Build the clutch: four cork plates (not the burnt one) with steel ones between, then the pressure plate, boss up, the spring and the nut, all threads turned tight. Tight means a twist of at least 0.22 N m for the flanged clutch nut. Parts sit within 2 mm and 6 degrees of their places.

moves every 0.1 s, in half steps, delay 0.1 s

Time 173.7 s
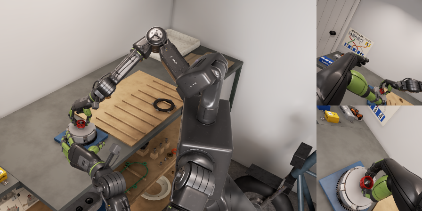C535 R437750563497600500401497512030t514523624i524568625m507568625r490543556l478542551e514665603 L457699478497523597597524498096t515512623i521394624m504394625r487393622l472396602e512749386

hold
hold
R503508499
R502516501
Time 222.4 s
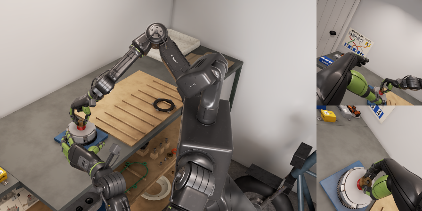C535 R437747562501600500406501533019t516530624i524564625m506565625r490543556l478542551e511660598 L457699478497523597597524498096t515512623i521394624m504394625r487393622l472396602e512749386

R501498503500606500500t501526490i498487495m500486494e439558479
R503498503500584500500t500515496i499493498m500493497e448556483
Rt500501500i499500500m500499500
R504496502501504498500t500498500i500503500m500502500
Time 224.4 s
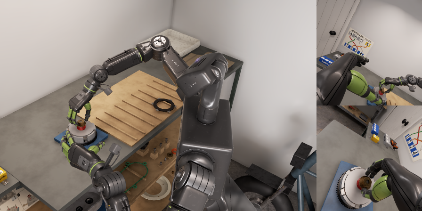C535 R437747563501600500431501428036t515522624i524572625m506572626r490541566l479539559e518681614 L457699478497523597597524498096t515512623i521394624m504394625r487393622l472396602e512749386

R503498499500424500500
R501498498500416500500e441476450
R502496496497410501500e430472434
R502496496497436501500e449484449
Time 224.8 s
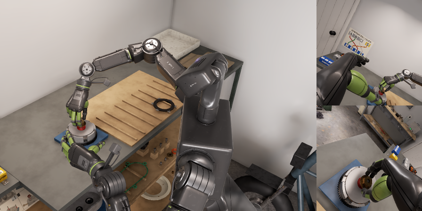C535 R437747563501600500486500401036t515522624i524572625m506573625r490541566l479539559e506678604 L457699478497523597597524498096t515512623i521394624m504394625r487393622l472396602e512749386

R501496498499474502500
hold
hold
R503498499500530500500e520498519
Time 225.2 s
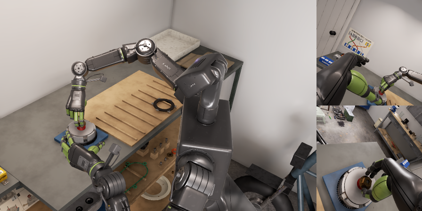C535 R437747563500600500497500400036t515522624i524572625m506573625r490541566l479539559e504678602 L457699478497523597597524498096t515512623i521394624m504394625r487393622l472396602e512749386

R501498498500556500500t500504500i500496500m500495500
R503496499500544500500
R504498500500520500500t500504500i500496500m500495500
R503498499499510502500t500504500i500496500m500499499
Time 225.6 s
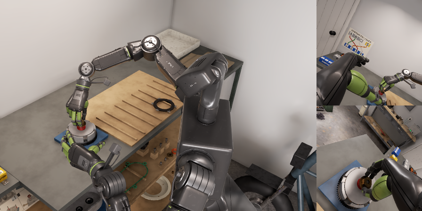C535 R438747563501600500469500405028t515525624i524569625m506568626r490541566l479539559e510675606 L457699478497523597597524498096t515512623i521394624m504394625r487393622l472396602e512749386

R500498500500508500500i500496500m500501500
R501498498500508500500t500503500i500496500
R503498499500512500500t500504500i499501500
R502498501499520502500t500504499i499499499m500498499
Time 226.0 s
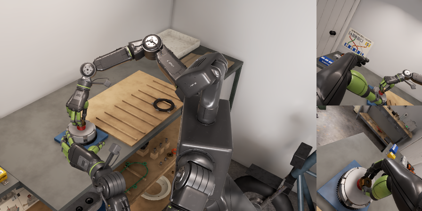C535 R437747563501600499461500408024t515528624i524566625m506569625r490541566l479539559e511674606 L457699478497523597597523498096t515512623i521394624m504394625r487393622l472396602e512749386

R502498501502532501500t501513497i499494499m500493498r500500498l500500498e518492509
R503498499502558501500t502520493i499488497m500489496r500500497
R502498496500580500500t503517494i499489497m500491497l501500497
R503496497500570500500t504518494i498488496m500492497r500500497
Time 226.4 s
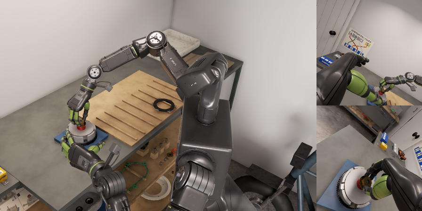C535 R437747563500600500428500431020t513530624i525565625m506565624r490541564l479539557e516666606 L457699478497524597597524498096t515512623i521394624m504394625r487393622l472396602e512749386

R503496497500546500500t505521493i497487496m499491497r500500497l501501498
R502496496500532500500t505523492i497486495m499490496l500500498
R503496499500528500500t506526490i497484495m500489496r500500497l500500498
R503496499503528499500l500500498e494470467
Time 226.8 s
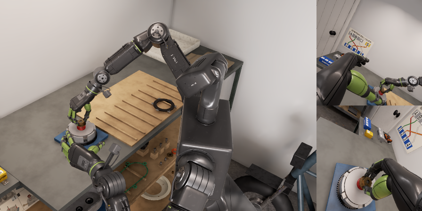C535 R437747563500600499411499454020t514530624i524566625m506565624r490540561l479540555e515655597 L457699478497523597597524498096t515512623i521394624m504394625r487393622l472396602e512749386

R503496499503528499500m500489496r500501497l500501498e497486486
R503496497500526500500r500501497l500501498e500496496
R503496497500528500500e499498497
R501496498501534498500e497500497
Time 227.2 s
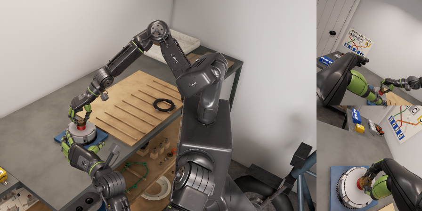C535 R438747563500600499404500473019t514531623i524566626m506565625r490541557l478541552e515653595 L457700478497523597597523498096t515512623i521394624m504394625r487393622l472396602e512749386

R501496498501538498500i497483494r500501499l500501499e496504500
R502496496503540499500e495512507
R501496498502542501500e492518510
R501496498500544500500e489522511
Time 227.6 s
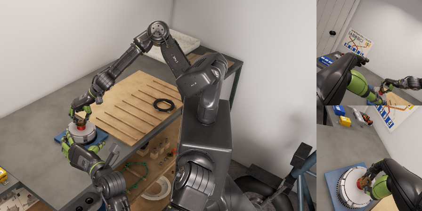C535 R438747563500600499400500502019t514531624i524566626m505564625r490542557l478542551e515655597 L457699478497523597597524498096t515512623i521394624m504394625r487393622l472396602e512749386

R499496497501566498500e475536509
R499496497503590499500e457550500
R499496497502604501500e442552483
R498496499500602500500t505521493i498486496m500492497r500501499e437560479
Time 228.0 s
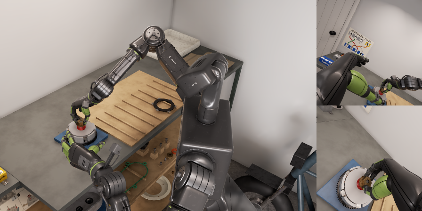C535 R438747563499600499419500559019t514530624i524565626m505564625r490542557l478542551e507664597 L457699478497524597597524498096t515512623i521394624m504394625r487393622l472396602e511749386

R500496500501564498500t502508498i499495499m500497499e458548487
R500496500501520498500t500499500i500501500m500501500r500499500
R500496500501496498500t501497500i500504500m500503500r500499501
R502496501500490500500t501496500i500506500m500505500
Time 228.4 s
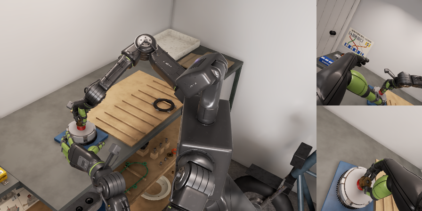C535 R437747562500600500437500577023t513528624i525567626m505566625r490542556l478542551e502670596 L457699478497523597597524498096t515512623i521394624m504394625r487393622l472396602e512749386

R502496501500478500500t501493500i500507500m500508500r500499502l500499501
R502498501500464500500i499504500m501507500r500499506l501498505
R502500501498440499500m501503501l500499504
R504500502498416499500l500499503
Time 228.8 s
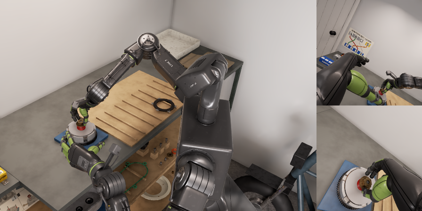C535 R437747562500600499417501556036t514522624i524573626m506573625r490541561l478540555e507670601 L457700478497523597597524498096t515512623i521394624m504394625r487393622l472396602e512749386

R504498502500402500500m500499500r500500502l500500502e559508552
R504498502500402500500r500500502e551492534
R502498501499416502500e535474510
R500496500497432501500r500500502l500500502
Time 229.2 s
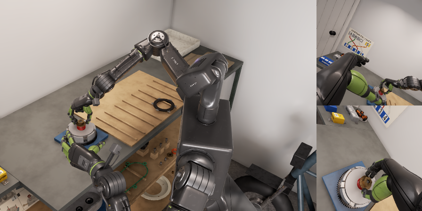C535 R438747562501600500400501491036t514521624i524573626m506572625r490541564l478540557e517669608 L457699478497524597597524498096t515512623i521394624m504394625r487393622l472396602e512749386

R500494500499442502500
R502498501499444502500r500500502
R502500501500442500500l501500501
R502498501500440500500
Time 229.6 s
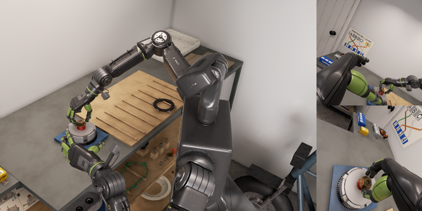C535 R437747562500600500413500450036t514521624i524573626m506572625r490541566l478540559e519674612 L457699478497523597597524498096t515512623i521394624m504394625r487393622l472396602e511749386

R502498501500438500500
R504500500500432500500l500499501e479532498
R504500500500426500500e465504479
R503496499499420502500e451486462
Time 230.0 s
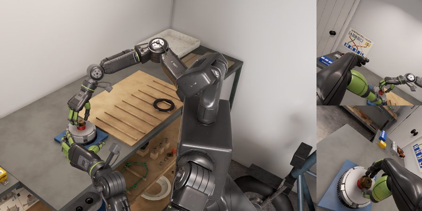C535 R438747563501600500442500418036t514521624i524573626m506572625r490541566l479539559e517681613 L457699478497524597597523498096t515512623i521394624m504394625r487393622l472396602e511749386

R501498498499412502500e436480446
R501496498499420502500e436478439
R502496496497456501500
hold
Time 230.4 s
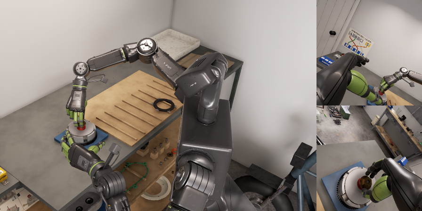C535 R437747562500600499497499400036t514521624i524573626m506572625r490541566l479539560e504677602 L456700478497523597597523498096t515512623i521394624m504394625r487393622l472396602e512749386

R504498502500498500500
hold
hold
R501498498502504501500t501504500i500494499m500496500
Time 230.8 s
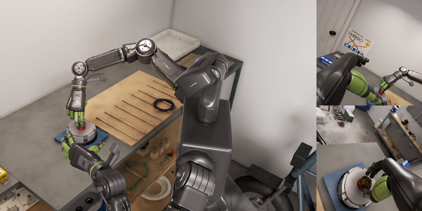C535 R437747563500600499498499400036t514521624i524573626m506572625r490541566l479539560e504678601 L457699478497523597597524498096t515512623i521394624m504394625r487393622l472396602e512749386

R501498498502508501500
R502498501500508500500i500495500m500496500
R502500501500508500500t500503500i500496500m500496500
R502500501500508500500i500496500m500496500e506506507
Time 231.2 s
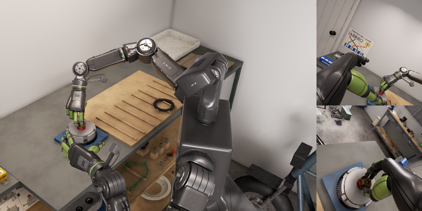C535 R437747563500600500492500400027t515525624i524567625m506568625r490541566l479539560e505677602 L457699478497523597597524498096t515512623i521394624m504394625r487393622l472396602e512749386

R502498501500512500500t500503500i500500501m500496500e506510511
R500498500500520500500t500503500i500501500m500496500
R502498501502532501500t500503500m500501500
R502500501502558501500t500504499i499495499m500498499r500500499
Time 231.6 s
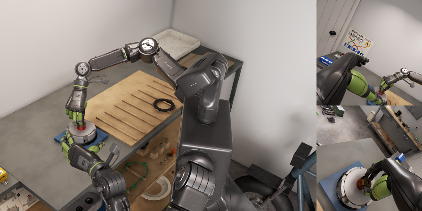C535 R437747563500600500477500403024t515527624i524567625m506565625r490541566l479539560e508677605 L457699478497523597597524498096t515512623i521394624m504394625r487393622l472396602e512749386

R502500501500582500500t502514496i499490498m500492497r500500497l500501498e544462518
R503500499500594500500t503524492i498486496m500487495l501500497
R503498497500594500500t503526491i498484495r500500497l501501497
R503498497500572500500t504526491i497483495m499489496r500500497l501501497
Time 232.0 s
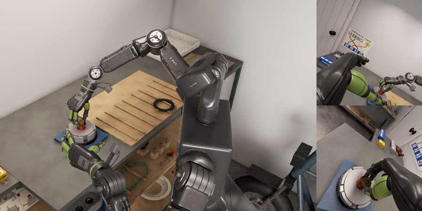C535 R437747563500600500422500437020t513529624i524565626m506563624r490541563l479539557e515663604 L457699478497524597597524498096t515512623i521394624m504394625r487393622l472396602e512749386

R503496499500544500500
R503496499503530499500i497483494r500500497l500500498e494462463
R503498499503528499500r500500497l500500498e496480479
R503498499503526499500e497492490
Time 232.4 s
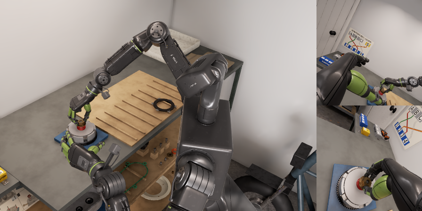C535 R437747563500600500408500461019t513529624i525565626m505562624r491541560l479540554e515654596 L457700478497523597597523498096t515512623i521394624m504394625r487393622l472396602e512749386

R503498499501526498500r499501497l500501498e499498497
R503498499500526500500e499500497
R503498497503532499500e497500497
R502498496503540499500t506526491r500501498l500501498e493506501
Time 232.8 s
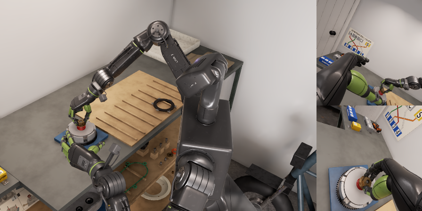C535 R437747563500600500402500481019t513530624i525566626m505562625r490541557l478541552e515653596 L457700478497523597597524498096t515512623i521394624m504394625r487393622l472396602e511749386

R501498498502548501500e492518510
R501498498500552500500e488526513
R501498498500560500500e480536511
R499498497503580499500t507525490i496481493r500501500e463548506
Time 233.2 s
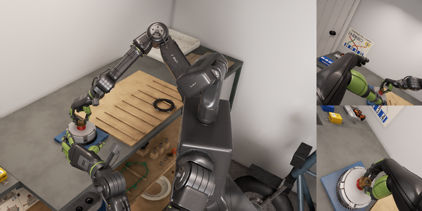C535 R437748563500600499402500519019t513530624i525565626m505562625r490542556l478542551e513658598 L457699478497523597597524498096t515512623i521394624m504394625r487393622l472396602e511749386

R499496497503596499500e446552489
R499496497501600498500e438550472
R499496497500580500500t503515496i498490497m500495498e448552479
Rt500502500i500499500m501500500
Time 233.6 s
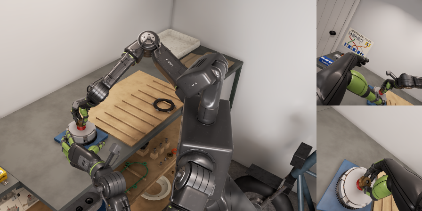C535 R437748563500600500435500576019t514529624i525565626m505561624r490543556l478542551e503669596 L457699478497523597597523498096t515512623i521394624m504394625r487393622l472396602e511749386

R499496497500506500500t500498500i500502500m500502500r500499500
R499496497501494498500t501497500i500505500m500504500
R499496497501484498500t501493500i500510500m500509500r500499502l500499501
R501498498500472500500t501492500i500507499m501510500r500497503l500498504
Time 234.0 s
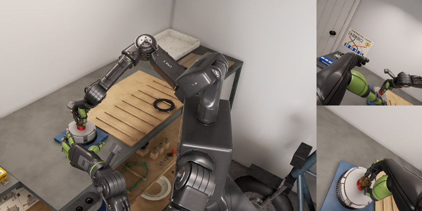C535 R437747562500600500433500574028t514525624i525570626m505567625r490542556l478542551e502670596 L457699478497523597597524498096t515512623i521394624m504394625r487393622l472396602e512749386

R502498501500452500500t501495500i499503499m501509500r500499506l500499503e530512538
R504498502498426499500t501499500m501503500l501499505
R506498502498408499500m500499500r500500503e561502553
R504500502500402500500i500499500r500500502l500500503e557494541
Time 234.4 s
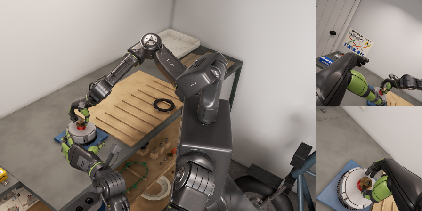C535 R437747562501600500405501532037t515521624i524573625m506574625r490540562l479540556e512672606 L457699478497523597597524498096t515512623i521394624m504394625r487393622l472396602e512749386

R502498501500408500500r500500502l500500502e541482521
R502498501498426499500r500500502l500500502e524472504
R500496500497440501500r500500502e514478497
R500496500499444502500r500500502
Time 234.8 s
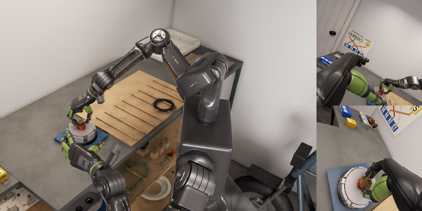C535 R437748562501600500403501475036t515521624i524572625m506572625r490540564l478540559e518667608 L457700478497523597597524498096t515512623i521394624m504394625r487393622l472396602e512749386

R502496501499444502500
R503498503500442500500l500499501
R503500503500440500500
R502500501500438500500
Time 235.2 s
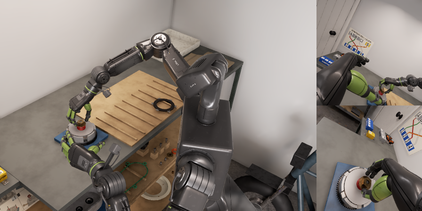C535 R437747563501600500422500437036t515521624i524572625m506572625r490540566l478539559e518678613 L457699478497524597597524498096t515512623i521394624m504394625r487393622l472396602e511749386

R503500499500430500500l501500500e471524491
R503498499500424500500e459496473
R502496496500416500500e445486456
R502498496500410500500e432480438
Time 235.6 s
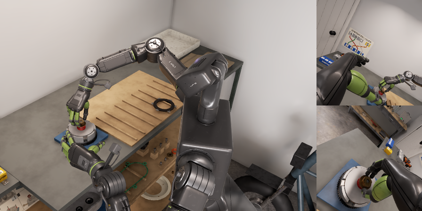C535 R437748563501600501468501405036t515521624i524572625m506572625r490540566l479539560e510679608 L457699478497524597597524498096t515512623i521394624m504394625r487393622l472396602e512749386

R501496498497434501500e446484448
R501494498497470501500
hold
hold
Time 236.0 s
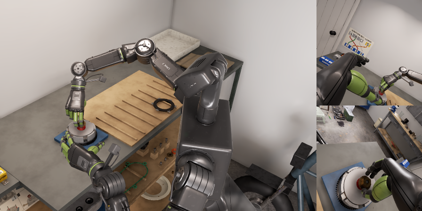C535 R437747563501600500498500400036t515521624i524572625m506572625r490540566l479539560e504677601 L457699478497523597597524498096t515512623i521394624m504394625r487393622l472396602e512749386

R502498501502504501500t500502500i500499500m501499500
R502498501502506501500t500504500i500496500m501496500
R503498499500508500500
R503498499499508502500t500504500i500496500m500496500
